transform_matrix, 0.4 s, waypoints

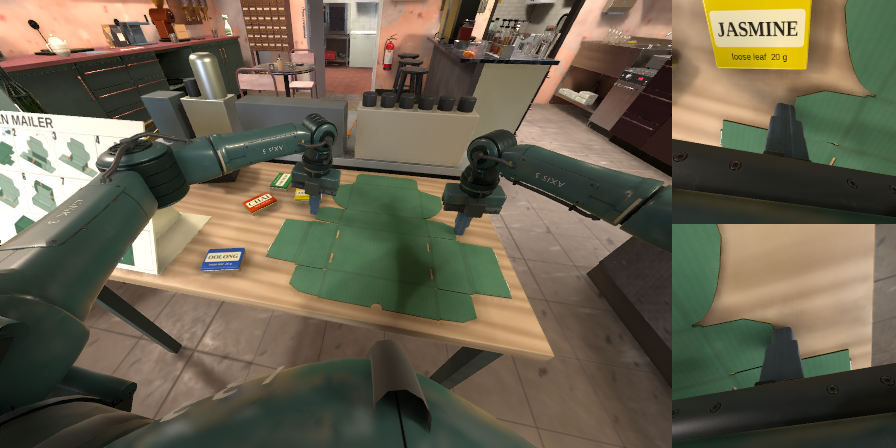R 564 -206 13, 1 -8 -100, -2 -100 8, 0. L 562 168 19, -1 11 -99, 0 -99 -11, 0. Base. Head 11 43. Camera 110 17 405, 72 14 -68, 20 -98 0
right matrix: 1.000 -0.024 0.009 0.564 -0.023 -0.996 -0.085 -0.206 0.011 0.085 -0.996 0.013; gripper: 0.000
left matrix: 1.000 0.001 -0.005 0.562 0.001 -0.994 0.109 0.168 -0.005 -0.109 -0.994 0.019; gripper: 0.000
base: 0.000 0.000 0.000
head: 0.200 0.750

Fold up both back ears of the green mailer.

right matrix: 1.000 -0.018 0.006 0.563 -0.017 -0.997 -0.076 -0.203 0.008 0.076 -0.997 0.010
left matrix: 1.000 -0.002 -0.014 0.563 -0.002 -1.000 -0.017 0.145 -0.014 0.017 -1.000 0.053; gripper: 0.001
